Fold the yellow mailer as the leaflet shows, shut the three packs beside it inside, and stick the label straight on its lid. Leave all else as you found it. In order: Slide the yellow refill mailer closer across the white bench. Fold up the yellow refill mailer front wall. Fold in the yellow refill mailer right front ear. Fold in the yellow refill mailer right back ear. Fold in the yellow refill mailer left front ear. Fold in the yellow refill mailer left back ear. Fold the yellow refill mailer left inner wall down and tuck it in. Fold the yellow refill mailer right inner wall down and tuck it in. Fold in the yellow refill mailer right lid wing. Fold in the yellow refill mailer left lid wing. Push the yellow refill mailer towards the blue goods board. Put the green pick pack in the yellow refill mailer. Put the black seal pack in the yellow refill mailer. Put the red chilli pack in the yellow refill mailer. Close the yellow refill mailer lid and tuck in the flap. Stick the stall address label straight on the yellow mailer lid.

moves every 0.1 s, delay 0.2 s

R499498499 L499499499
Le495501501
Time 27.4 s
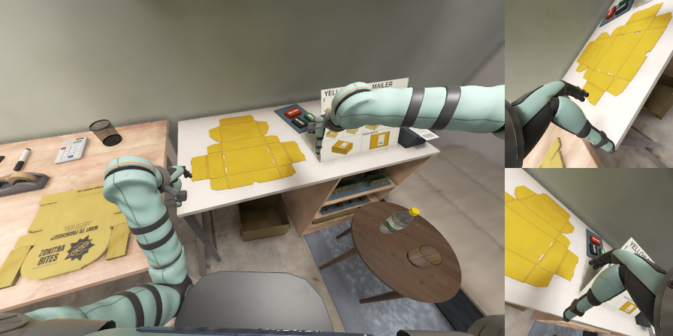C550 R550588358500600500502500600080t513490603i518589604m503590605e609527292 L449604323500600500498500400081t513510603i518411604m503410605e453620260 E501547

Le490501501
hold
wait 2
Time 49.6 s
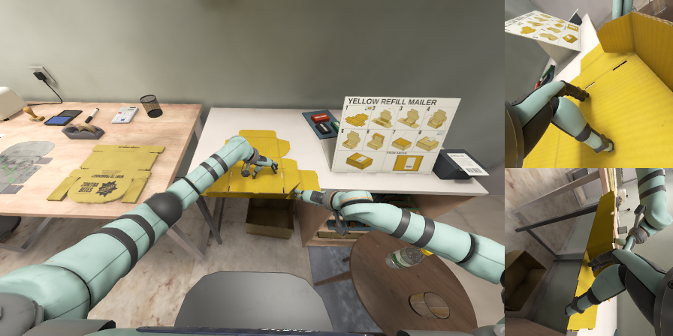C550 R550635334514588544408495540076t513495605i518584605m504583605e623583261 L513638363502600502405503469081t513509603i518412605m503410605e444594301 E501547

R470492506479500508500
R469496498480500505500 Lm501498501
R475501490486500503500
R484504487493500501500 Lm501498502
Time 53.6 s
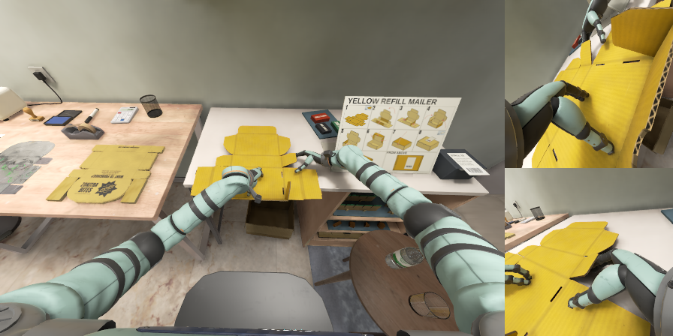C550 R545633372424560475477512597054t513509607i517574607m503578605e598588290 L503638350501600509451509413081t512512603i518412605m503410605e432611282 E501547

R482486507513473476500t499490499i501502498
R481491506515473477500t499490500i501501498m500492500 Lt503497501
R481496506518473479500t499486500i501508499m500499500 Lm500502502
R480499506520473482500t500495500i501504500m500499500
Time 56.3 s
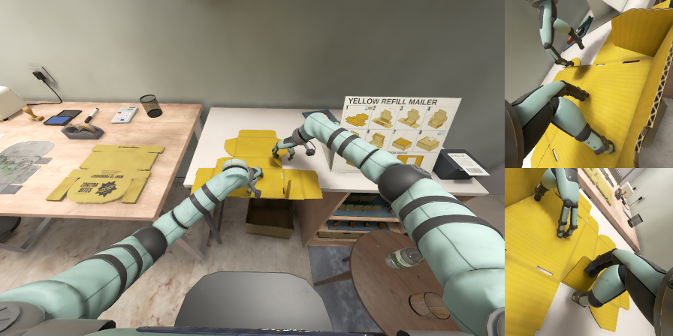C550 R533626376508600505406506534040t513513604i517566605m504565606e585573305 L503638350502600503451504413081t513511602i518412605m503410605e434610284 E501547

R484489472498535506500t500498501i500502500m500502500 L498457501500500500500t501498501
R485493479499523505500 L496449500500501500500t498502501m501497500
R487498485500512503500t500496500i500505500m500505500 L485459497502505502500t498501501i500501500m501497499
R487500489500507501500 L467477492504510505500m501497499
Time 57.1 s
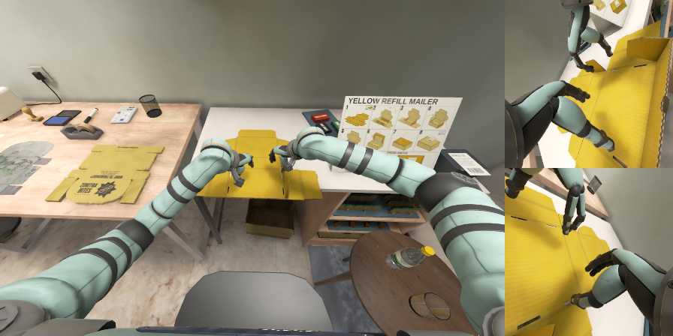C550 R523620359499600501445499583048t513509604i517570605m503570606e598572297 L489617347496599509439505421081t513508604i518416606m503413605e422605286 E501547

R485506492501504500500t500495500i500504500m500504500 L442501462516523513500t500498500i500497499e442489445
R486507493500503501500t500496500i500504500m500504500 L452506452520523514500t500495501i500497499
R485508493500503501500t500496500i500505500m500505500 L465513450521520513500t500487502i500503501m500504501
R486508493t500496500i500505500m500505500 L477520459517515510500t501476501i500511502m500508501
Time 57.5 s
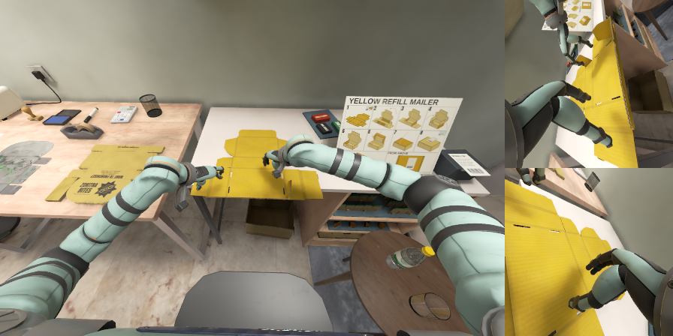C550 R517622355499600501450498587058t513504605i517575606m503575606e595576298 L461616335486593533415506448073t513503605i517420607m503415605e394601266 E501547

R487508494501502500500t500495500i500505500m500505500 L489531475510509506500t500505499i500496499m501500500
R488509495500502500500t500495500i500504500m500504500e489506502 L501544491504504503500t500503499i500496499m500501499
R490510496500502500500t500495500i500504500m500505500e490505502 L511545502t500517497i500491497m500496499
R492510496t500496500i500503500 L519532507t500509498
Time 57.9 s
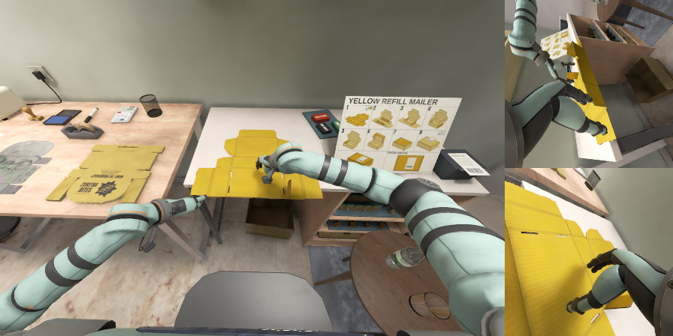C550 R511626353499600502453498588069t513499605i518581606m503581606e589580300 L449625320484579559405503470053t513488607i517425608m503421606e383598238 E501547

R493510495t500496499i500504499m500505500 L518516506
R495509495501501500500t500496499i500504499m500505500 L510504502i500495498
R497510495
R499511496
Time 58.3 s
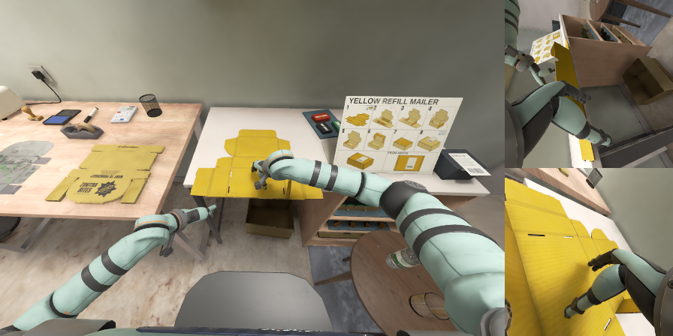C550 R506631351499600502455498589080t512493604i518586605m503586606e585582299 L455640321484579559404503471073t513504605i517420607m504417605e391606236 E501547

R500512498
R501514499
R501511499 L501499499
R501507499499500500500
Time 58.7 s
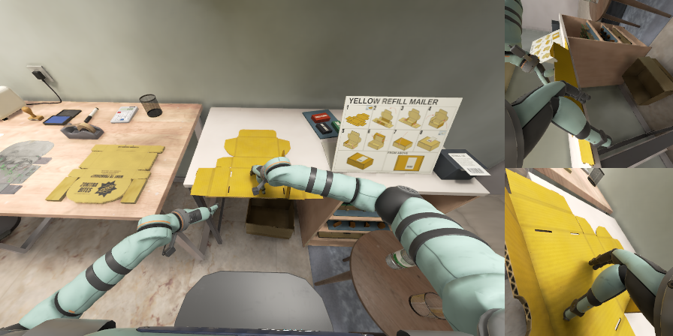C550 R505636350499600502456497590080t512490603i518589604m503589606e584586298 L456640322484579559404503471074t513504605i517419607m504417605e391607237 E501547

hold
Rt501500500
hold
hold
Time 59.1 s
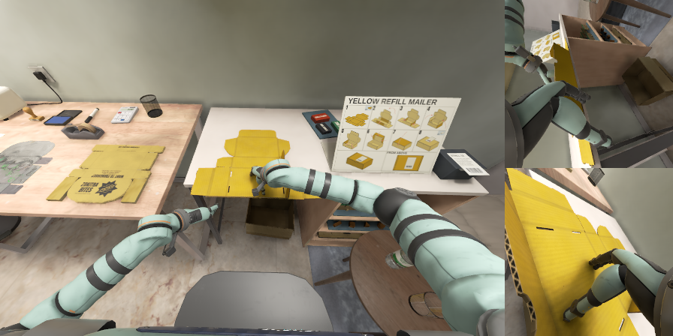C550 R505638351498600503456496590080t512489603i518589604m503590605e584587299 L456640322484579559404503471074t513504605i517419607m504417605e391607238 E501547

Rm501501501
L500498501
hold
Rt502501501
R501507499
hold
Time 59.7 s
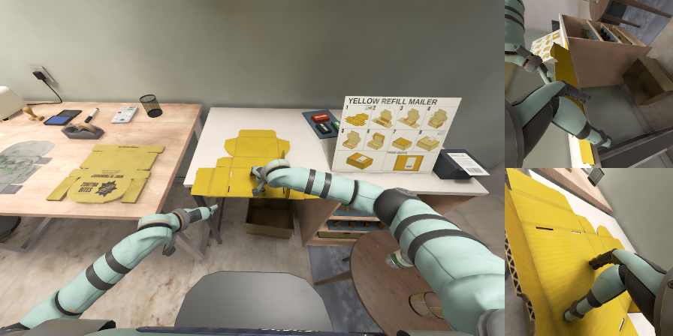C550 R505638351498600503456496590080t512489603i518589604m503589605e584587298 L456640322484579559404503471074t513504605i517419607m504417605e391607238 E501547

L500498502
L495494510499499500500
L491490520498498499500e496496517
L494489526495497498500
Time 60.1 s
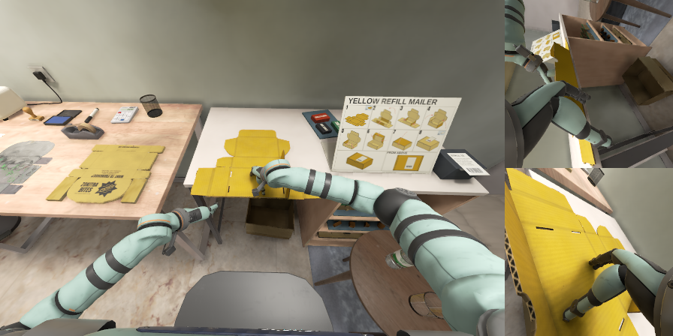C550 R505638351498600503456496590080t513489603i518589604m503590605e584587298 L455639323484579559404503470074t513504605i517419607m504417605e391607238 E501547

Rt502501501 L501489529492497497500
L509490530488498494500
L516489530485498491500m499499500
L522489524481499490500
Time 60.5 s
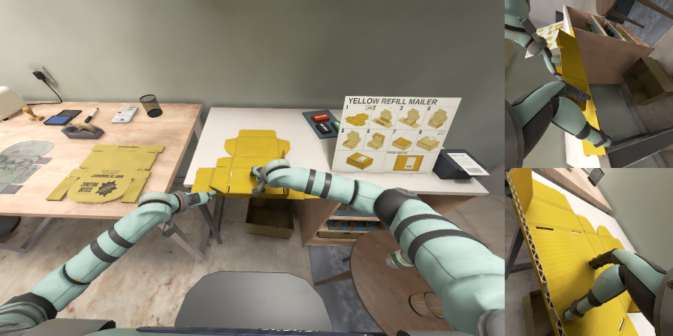C550 R505638351498600503456496590080t513489603i518589604m503590605e584587299 L454635334485585551406503467074t513504605i517419607m504417605e391605250 E501547

L527489515479500490500
L530492505478500493500
L531496497479500496500
Rt501502501m501502501 L526500489486500498500i501495498m500499500
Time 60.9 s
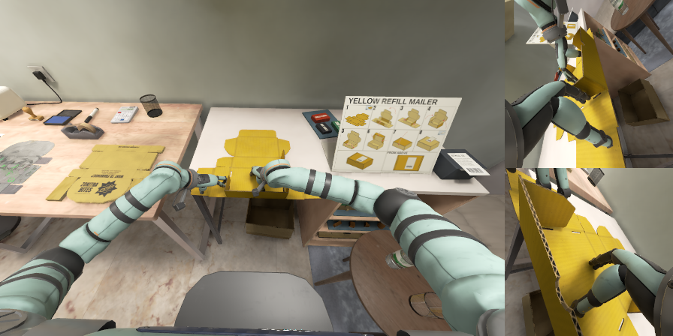C550 R505638351498600503456496590080t513489603i518589604m503589605e584587298 L465631342497597524407507464074t513504605i517419607m503417605e395601270 E501547

L518503485493500499500i501494498
L508503490i501493497e505506497
Rm500502501 L501499498i501493497
L490490511i502493496
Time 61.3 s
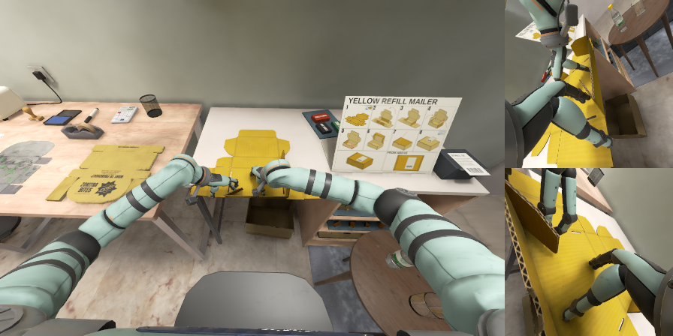C550 R505638351498600504456496590080t513489603i518589604m504589605e584587298 L474632336500600506407502463075t513504605i517418606m503416605e400599278 E501547

L481483525498498500500
L479482536492487497500i501498497
L479485541485476493500i500502500
L482489533482474490500i499504502
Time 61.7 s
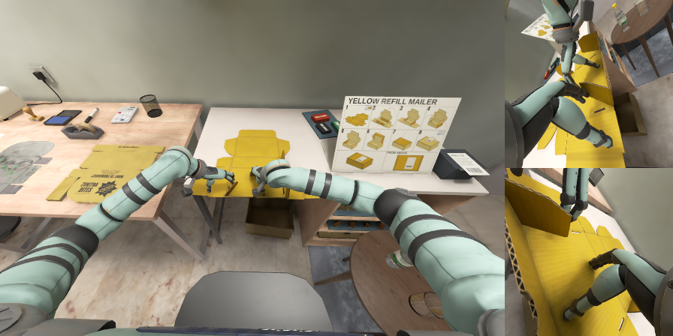C550 R505638351498600504456496590080t513490603i518589604m503590606e584587298 L469628344501600503409502459078t513505605i519413603m503416605e399597281 E501547

L486494522482475488500
Rm500502500 L489496513482474485500
L491497508481474482500
L493498505480474481500e499508491
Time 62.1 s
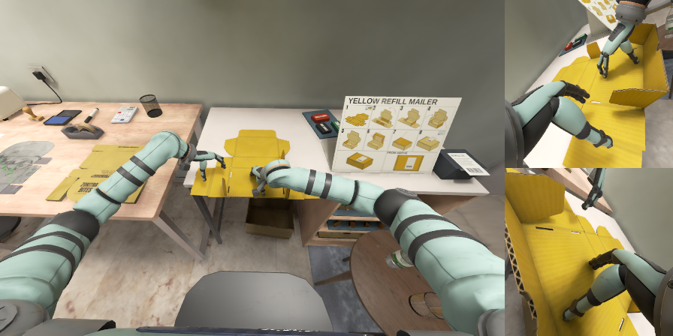C550 R505638351498600504456496590080t513489603i518589604m504589606e584587298 L462624355520596479431499427076t513505605i518416605m503416605e399591287 E501547

Rm500502500 L494498505481474480500
L494498505482475481500
R501507499499500500500 L493498507483476482500
R500506498503500500500 L492498510486478484500
